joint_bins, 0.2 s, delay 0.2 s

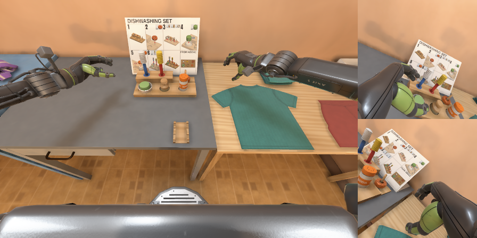R joints 99 56 -109 92 -120 19 -142, 639 -244 1001, 40 17 -90, 83 35 43, 67, tips 15 6 124, 24 88 126, 6 87 125, -10 40 66, -21 39 60. L joints 104 73 -119 100 27 2 136, 583 285 1051, 37 -84 -40, -92 -37 -8, 66, tips 15 -6 124, 24 -87 125, 6 -88 125, -10 -40 66, -22 -39 59. Torso joints 414. Base. Head 0 54. Camera 96 0 1372, 58 0 -82, 0 -100 0

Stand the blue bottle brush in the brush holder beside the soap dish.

128 128 128 128 128 128 128 177 128 128 128 128 128 128 128 128 128 128 128 128 128 128 128 148 128 107 133 125 127 130 176 128 128 128 128 128 128 128 128 128 128 128 128 128 128 128 128 128 128 128 128 128
